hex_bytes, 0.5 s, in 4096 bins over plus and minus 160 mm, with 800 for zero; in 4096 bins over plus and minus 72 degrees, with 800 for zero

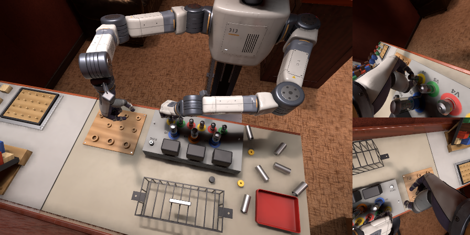R -207 582 335, 51 85 15, -74 52 -43, 20, tips 15 23 124, 16 71 126, 6 44 74, -10 40 66, -22 39 60. L -58 748 406, -13 99 -10, 74 3 -67, 5, tips 15 -33 124, 15 -62 125, 7 -45 63, -10 -43 56, -22 -42 51. Base. Camera 854, -4 88 47, 100 4 0

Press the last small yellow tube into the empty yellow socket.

800800800800800800CBB800800800800800800800800800800800800800800800800800800800800800BE67BDAA18F779C57D8F680180081A8028038287FB80D80E800800800
